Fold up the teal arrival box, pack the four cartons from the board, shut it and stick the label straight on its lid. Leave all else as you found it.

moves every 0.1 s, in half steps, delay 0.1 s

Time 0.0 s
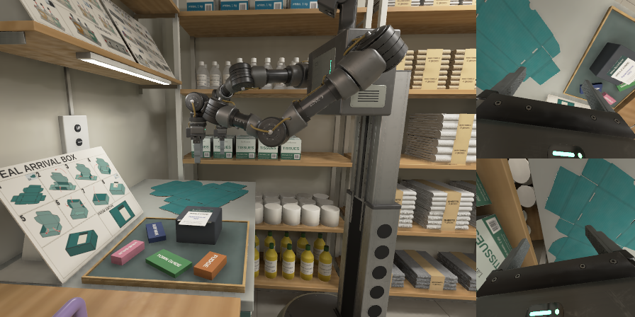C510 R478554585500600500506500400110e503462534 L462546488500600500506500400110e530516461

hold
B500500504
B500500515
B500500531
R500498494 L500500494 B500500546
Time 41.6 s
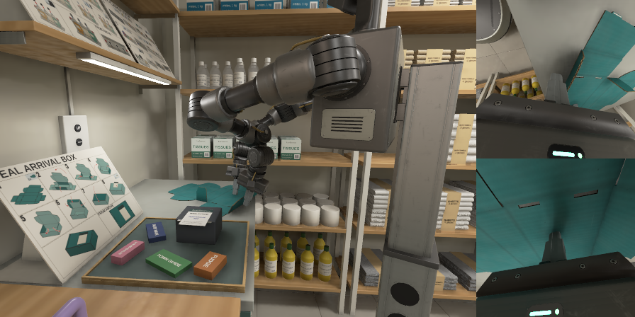C510 R496597536485595473590502456000e558497562 L507592484476593528414466539000e473501440

L485514490
hold
hold
hold
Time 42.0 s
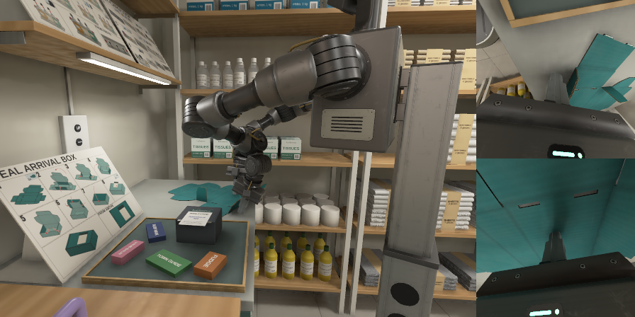C510 R496597536485595473590502456000e558497562 L502596480473592529416463539000e471504436

hold
L473502514500502500500
L447504529e478488474
L435504534500502500500e478484474
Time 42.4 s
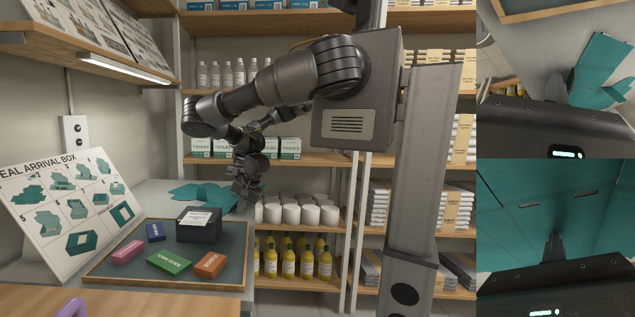C510 R496597536484595473590502456000e558497562 L499596481473592529416463539000e470504435

L439502538e483482483
L452500551e497488503
L467500567e510492522
L492500574e525500539
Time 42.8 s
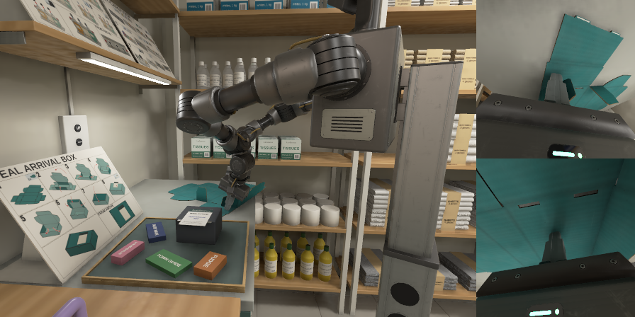C510 R496597536485595473590502456000e558497562 L488596490473592529416463540000e468501432

L515500575e536502551
L537502562e540508552
L548502546e540508546
L543502526e528506532
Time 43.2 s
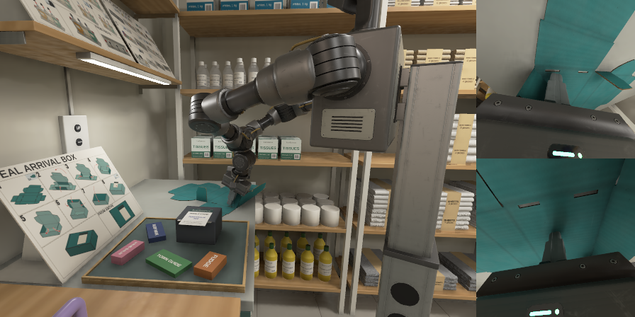C510 R496597536485595473590502456000e558497562 L492596504473592529416463540000e475501442

R504510498 L525500513500500497500
R512470502504500498500 L491500511496502492500
R522426511513502497500e517434530 L456498515493502486500
R541414526527506499500e523414535 L433492517491502482500
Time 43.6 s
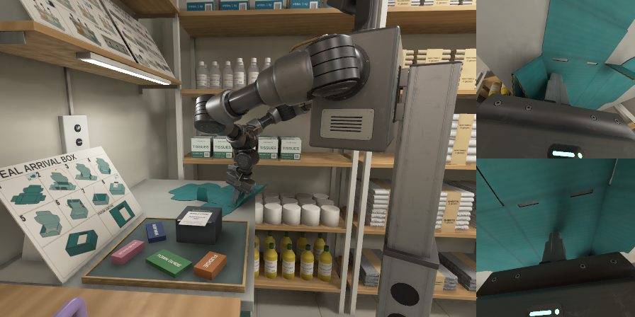C510 R498593536485596475590502456000e559495563 L494596508477593527415467541000e478502446

R564432536538508498500e527426530 L434488520491504479500
R583450535544508498500 L469488534495504478500
R592462533545506496500 L510492547498504477500
R608480518538504495500 L531500547505504478500
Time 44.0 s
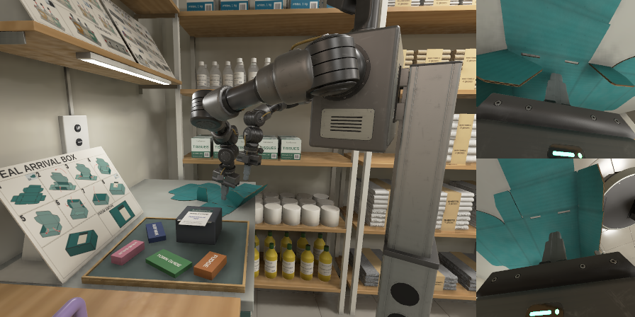C510 R512580543486599503588514454000e564480569 L485594513492597523412482545000e476499444

R618496503532502496500 L532506537512502479500
R619520493528500495500e491510489 L522508521513502485500
R599542491524500494500 L515506513510500488500
R550578503 L509514505506500492500
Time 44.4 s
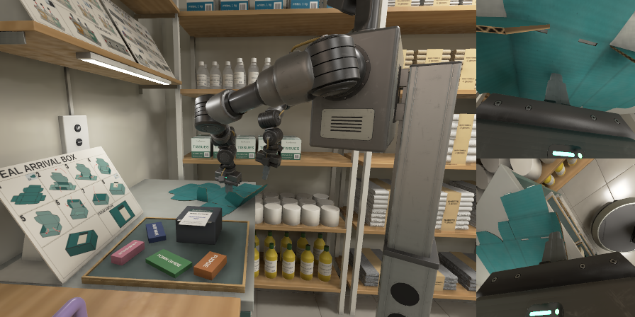C510 R535581543488596525588522457000e566477570 L491595521505595530412490546000e478502446

R503600515 L502520504
R490572518501500498500 L500520503
R495530509e504526498 L502518501
Re504508501
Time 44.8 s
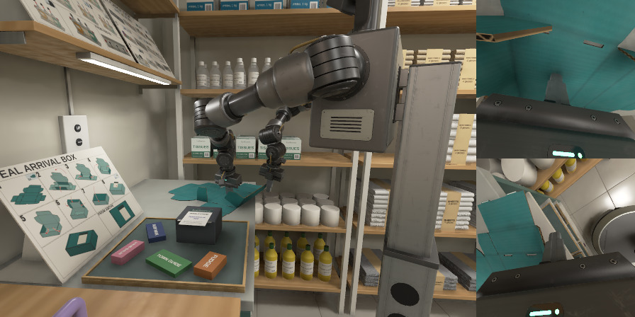C510 R538596546490595529588522457000e565490569 L491597521507595531411492545000e478504444

L502518501
R499502502
hold
hold
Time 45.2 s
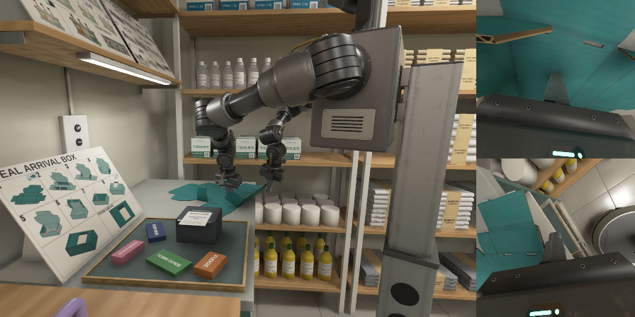C510 R538596545490595529588522458000e565491569 L491597521507595532411491545000e478504445

hold
R497502503
hold
hold
R497502503
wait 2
R479504519
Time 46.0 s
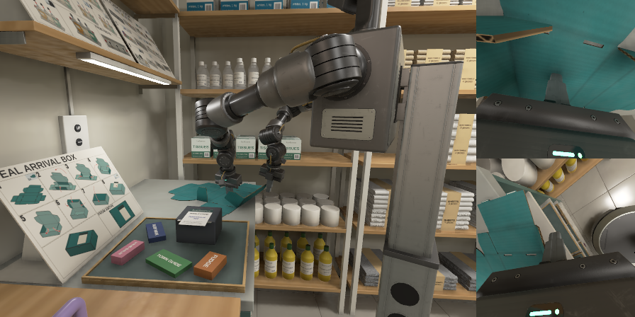C510 R538596545490595529588522457000e565491569 L491597521507595532411491545000e478504445

R459504533499500502500
R445504537495500506500
R439502532491498514500
R432502516489498519500
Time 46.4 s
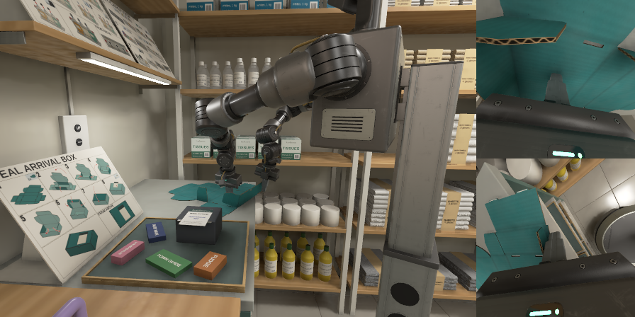C510 R531596550488595527587523457000e567491570 L491597521507595532411491545000e478504445

R426502495488498521500
R434502470488500521500e495506496
R446500449488500521500
R468500439490500518500
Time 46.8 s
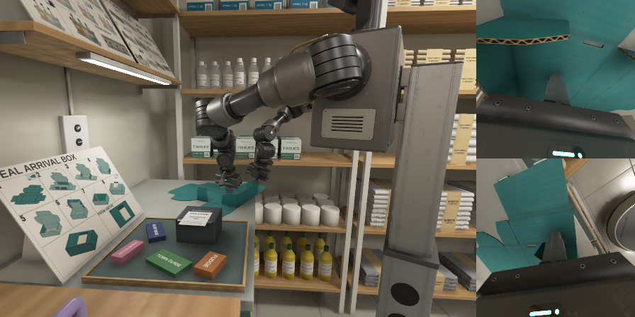C510 R517597549475595519584532456000e569492571 L491597521507595531411491545000e478504445

R489502436491500514500
R501504452
R502502473
R485500503497500495500
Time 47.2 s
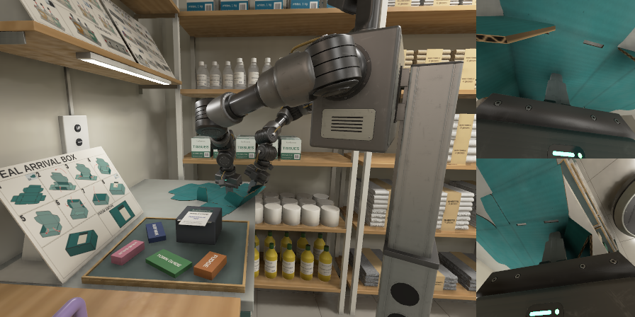C510 R513596537465593514581537454000e568496569 L491597521507595532411491545000e478504445

R466498529492498488500
R447496547489498483500
R445494559491494479500
R466490568500468484500e484468494
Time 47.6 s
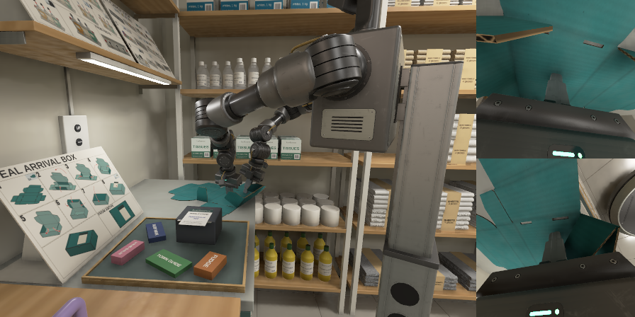C510 R507596541472596510583529453000e565494568 L491597521507595532411491545000e478504445

R488488579511440493500e510464513
R499490582517426499500e522472521
R500496581520424498500e521488518
R494498573522422495500e517498511
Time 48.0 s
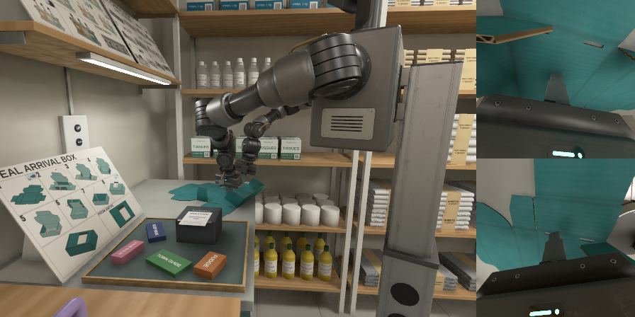C510 R503593556476597506596524487000e565488569 L491597521507595532411491545000e478504445

R486500567525422495500e503500503
R481502560524424494500e501506498
R482504558524424494500e497514497
R483504561525422492500e492510494
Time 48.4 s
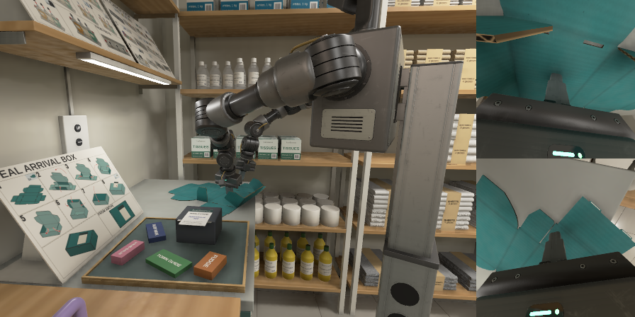C510 R501593569476597509588518544000e566488570 L491597521507595532411491545000e478504445

R484506557525426492500e491512492
R485510542519444493500e488516490
R488516527514462496500e494520492
R491512514507480498500e492512494
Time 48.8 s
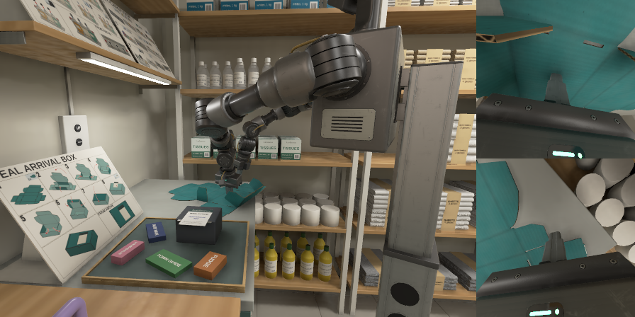C510 R498594580476596512556503583000e565491568 L491597521507595532411491545000e478504445

Re498508499
hold
R500502503500500500500
hold
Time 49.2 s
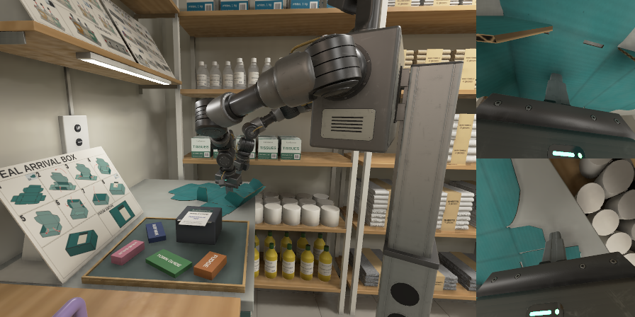C510 R497595582476596513548500588000e564493568 L491597521507595532411491545000e478505445

R497504500
R492516494
R488524487
R491522489
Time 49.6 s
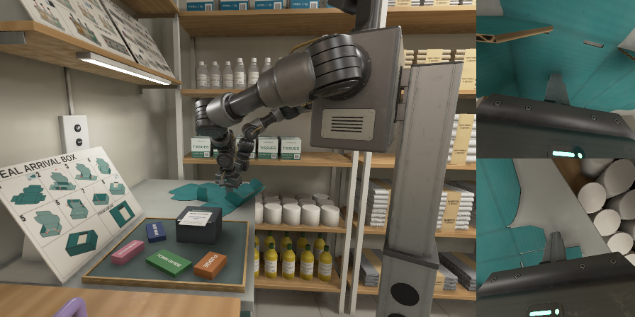C510 R497597581476596513548500588000e564493567 L491597521507595532411491545000e478505445

R494514495
R494506495
R491504489
R492494488
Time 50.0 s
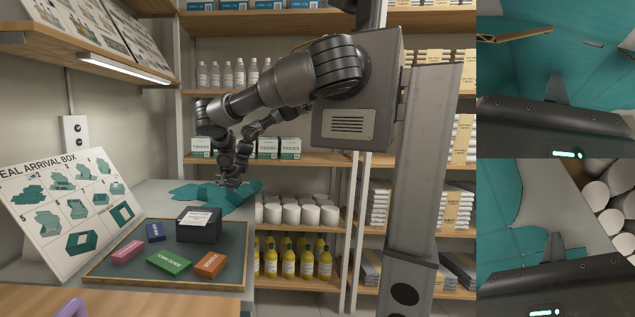C510 R496598579476596514548500588000e562495566 L491597521507595532411491545000e478505445

R492480491
R491472492
R489470488
R487474484
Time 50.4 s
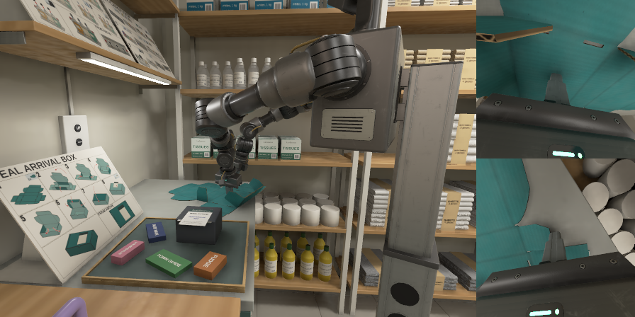C510 R495594578476596514548499588000e562492566 L491597521507595531411491545000e478504445

R485476480495500503500
R482480475492498504500
R479484466489498504500
R474492460488498505500
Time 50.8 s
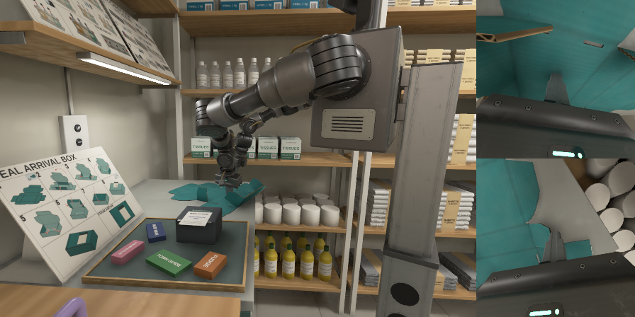C510 R493588575475596512548502588000e562489567 L491597521507595531411491545000e478504445

R470502451486500507500
R470508454486500507500
R474508460489500507500
R477512462493500505500
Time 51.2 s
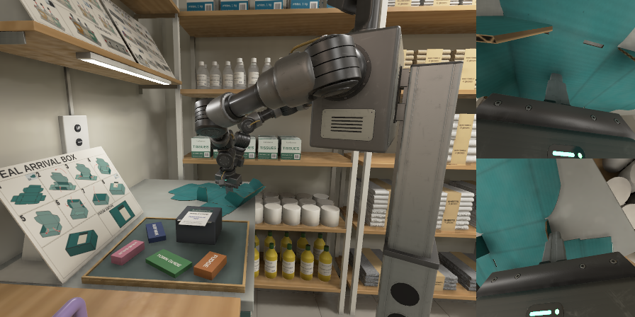C510 R488587565471595504547511587000e561489566 L491597521507595532411492545000e478505445

R478520464
R480530468
R480536470498500499500
R485538480
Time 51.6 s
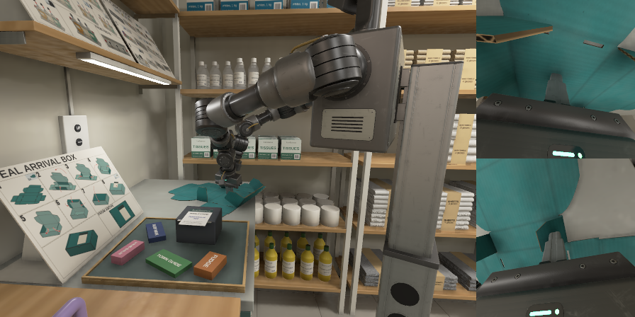C510 R484591557469595502547514587000e558493563 L491597521507595532411491545000e478505445

R492536488
R495524496
R499508502500502500500
R504478514494518500500
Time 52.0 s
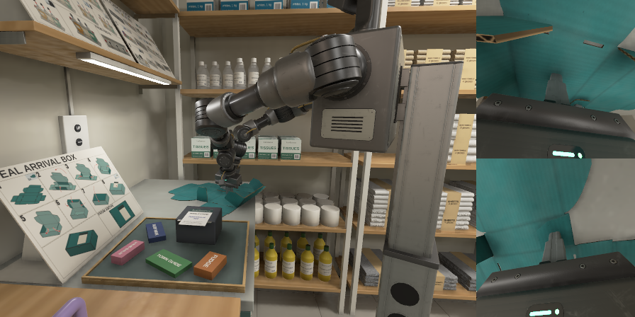C510 R482596555469595502548514587000e555497559 L491597521507595532411491545000e478505445

R512452529487538500540e524466531 L502514501
R524444549486560498500 L503496503
R534456562487576497540 L506478508501500498500
R540474565487584497540 L515476526505500497500e502484507
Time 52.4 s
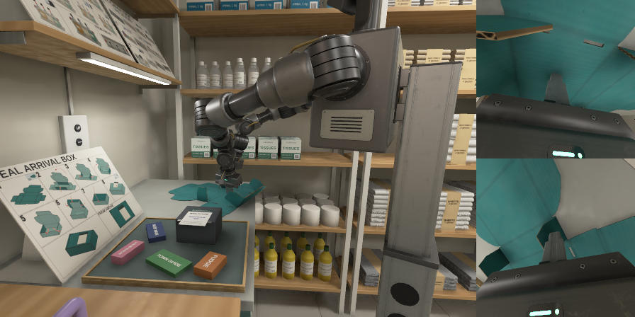C510 R486588562471596504573520566006e560492564 L492597521507595531411492545000e478504445

R539488559488588498540 L523486541509500495500
R532506543486586498540 L530500549514500493500
R524518528483586499540 L527506549514500493500
R507530501481586495540 L522508539511500493500
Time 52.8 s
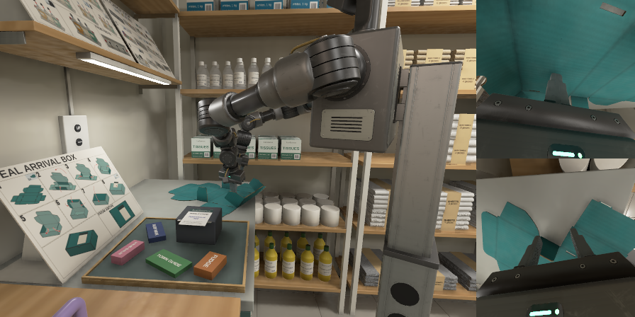C510 R493586572477597511597522508064e565494568 L497594530511592538411492545000e480504447

R494536476479580490500 L515508528508500496500
R484532463480558486500 L507512514
R484520463486538486500 L500518503
R489510475493518489500 L501520498
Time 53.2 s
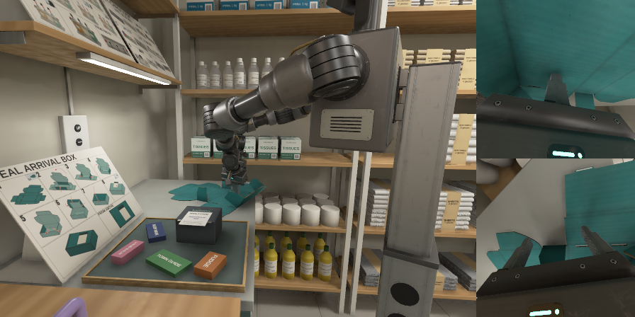C510 R492593568489599506589513457096e558501560 L499596535513590542411492544000e484507450

L501520498
hold
R499502504500500500500
hold
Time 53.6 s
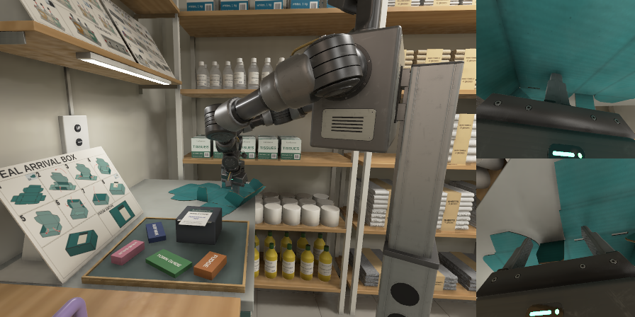C510 R492593566492600505588509453096e552501554 L499597535513589543411491544000e485508450

L501520498498500499500
R496502499
R489502483
R483504467
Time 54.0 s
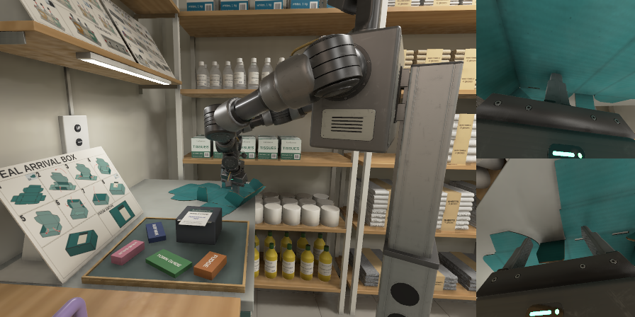C510 R491593565492600505587509452096e552501553 L499597535513589544411491544000e484509450

R490504471498502499500
R503502484499500502500
R508502496507500514500
R510500501515500526495
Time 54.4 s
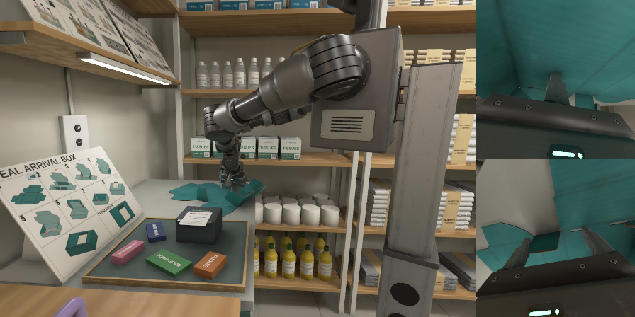C510 R490593560491599505587511452097e551502553 L499597535513589544411492544000e484509450

R511500499519500534500e580512567
R511498496517500535489
R512492492511500525500
R522490490504500508490
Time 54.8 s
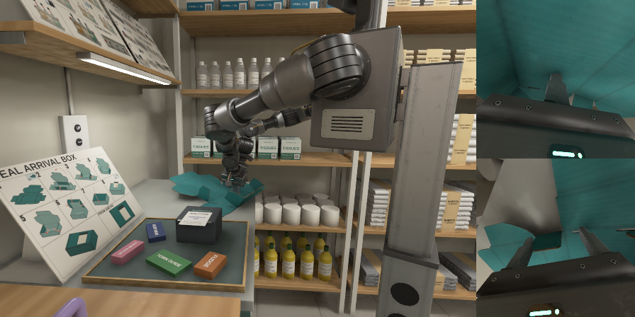C510 R491591560467593519581538455089e566504566 L499597535513589543411492544000e484508449

R522484490493498489500 L500520500
R526484488483498470492 L500520500
R525484489477500459500
R526490488476500457500
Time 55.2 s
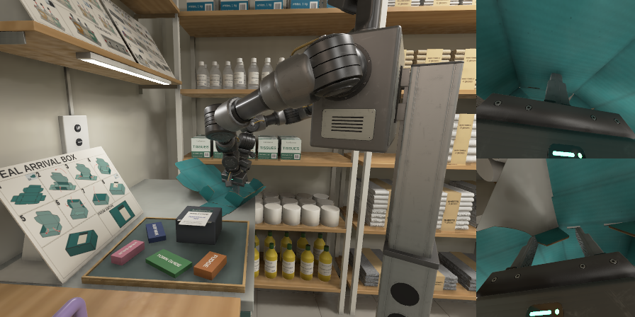C510 R495586557475596513584528454075e568501568 L499597535513589543411492544000e485508450

R529492488476500457500e437464457
R535492483476498457521e433458452
R544492479480500462500e451466462
R546494476485500469500e472478474 L500520500
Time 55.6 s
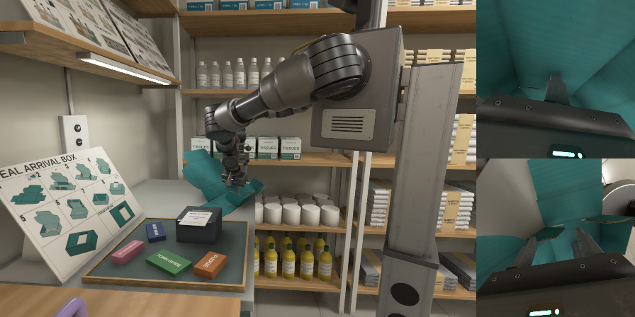C510 R500582554502600499588497452084e555493560 L499597535513589544411492544000e485508450

R534498484488500480500e483488486
hold
hold
hold
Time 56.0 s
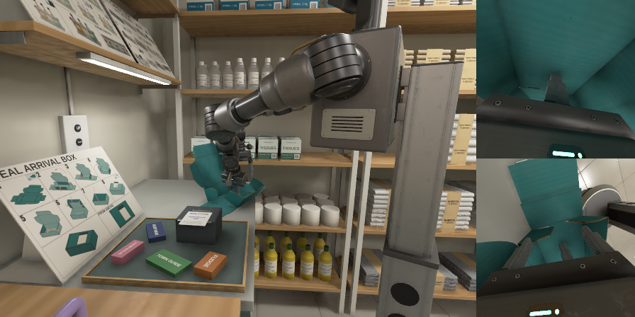C510 R505580552512599493587486452097e552490557 L499597535513589543411492544000e485508450

hold
hold
R516506493498498493510
R530506486495498491514e505490507
R533508486e507484514
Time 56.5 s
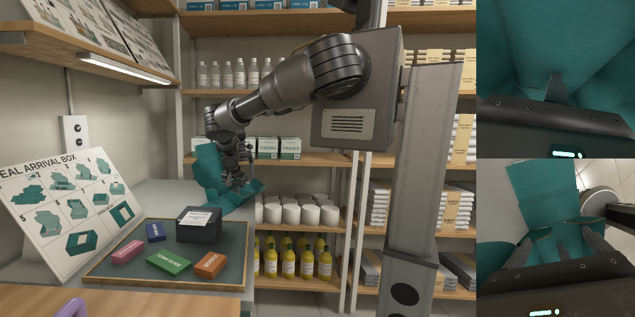C510 R507580550514599493587484453106e552490557 L499597535513589543411492544000e485508450

R530514489e511488515
R523516491500500500500e517494517
R518518494502500501500e517498514
R510514498502500501500e505496507
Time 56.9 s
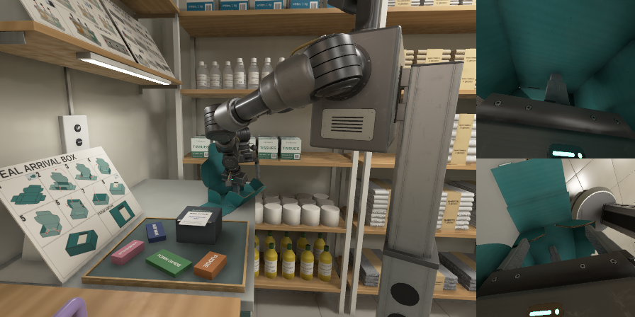C510 R512581548514599493587484453110e555487561 L499597535513589543411492544000e485509450

R504512501500500500484e502492501
R497512503498500499500
R491512505499500502471 L500512497497500500500
R485514503502500504500 L495474488493500502500
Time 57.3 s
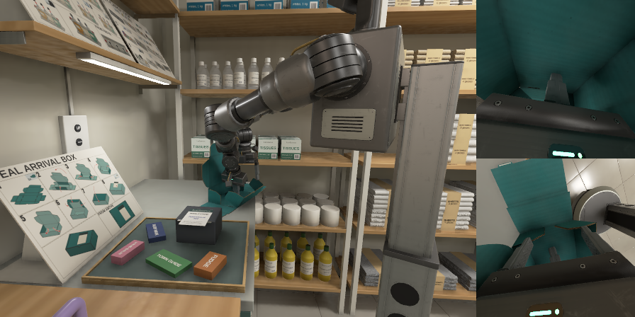C510 R512582548511599494587487453089e557485563 L499597535513589543411492544000e485508450

R485516503505500507486 L488432471488500505500e465438492
R484518500505500512500 L472412443477500512500
R487520497506500515496 L461422410467500517500
R490526497504500511500 L452440392465504520500
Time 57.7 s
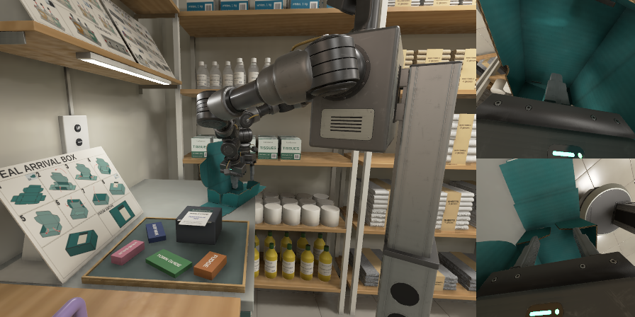C510 R508583549504600498588496452062e557485563 L496584526508594532411492545000e479498448

R497530497 L448458388468512523500
R498530499 L443478384474520522500e463450463
L440496385479530519500e459460452
L441512387482544519500
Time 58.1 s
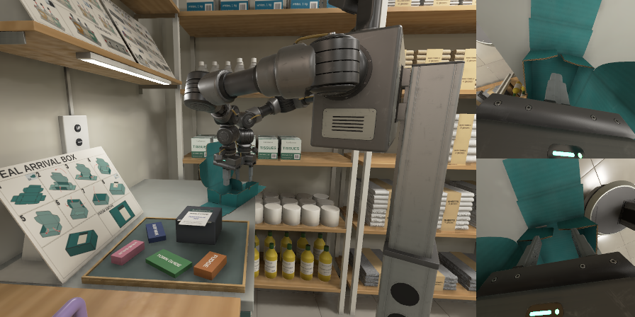C510 R507583548500600500588500452060e558486564 L486576502494599514418487556000e471486442

L441520396483560517500
L448530412484574516500
L456534431485584511500
L462538442487588510500e481494463
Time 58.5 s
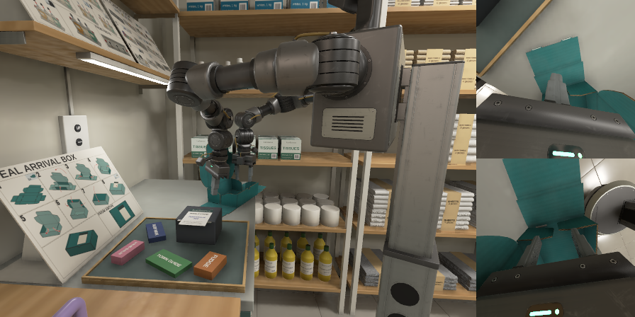C510 R507583548500600500588500452060e558486564 L475581482487599508454487588000e463482430

L464538446487590510500
L467542452487590510500
L470544461488586508500
L478544476489572507500e492530475
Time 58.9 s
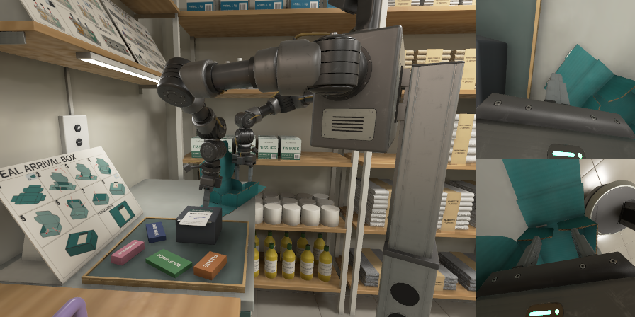C510 R507583548500600500588500453060e558486564 L469589470485598508517495598000e459481423

L486538491492552504500
L494524500496528502500
hold
hold
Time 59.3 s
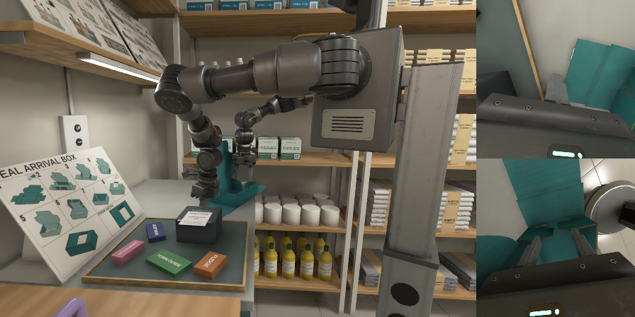C510 R507583548500600500588500453060e558486564 L467594468485598509547500588000e459486420

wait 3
L496504505
L495504506
hold
hold
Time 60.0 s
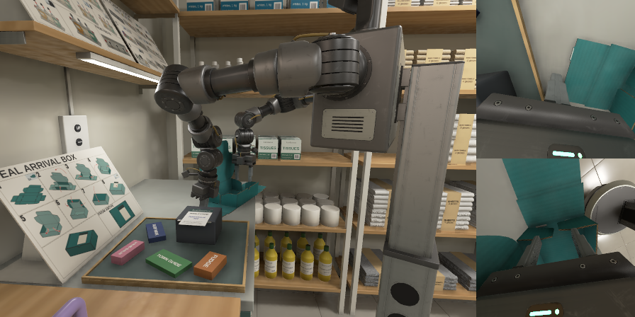C510 R507583548500600500588500453060e558486564 L467595468484598509547500588000e459486420

hold
L500518513498502499500
L503532521
L505526525
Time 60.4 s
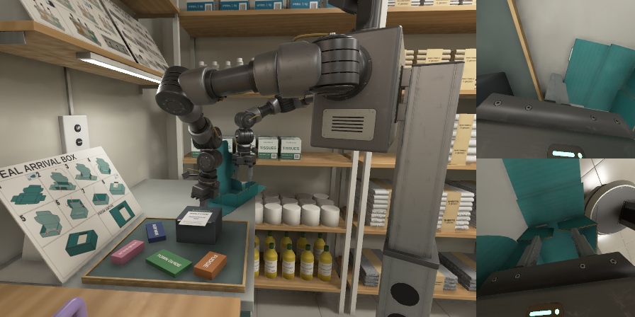C510 R507583548500600500588500453060e558486564 L467597469485599508548500588000e459487420

L505510522
L505496519
L503484515
R505528504 L505474519
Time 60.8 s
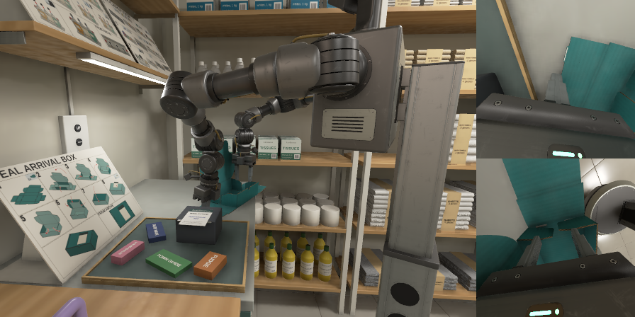C510 R507583548500600500588500453060e558486564 L468598471485599507548501588000e461489424

L506470521
L509468526
L511468530
L513470534
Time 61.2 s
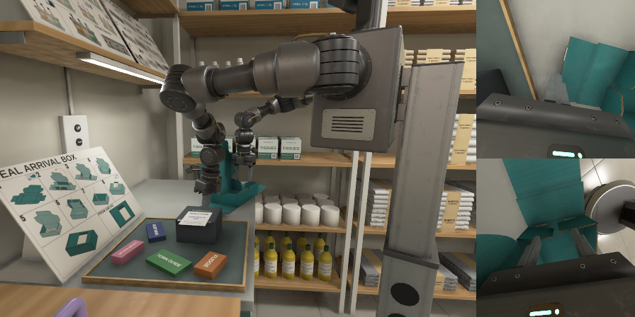C510 R507583547500600500588500453060e558486564 L469591473484599507548501588000e461485425

L516472537
L516480540509500495500
L518492541516500490500
L518506541524500487500
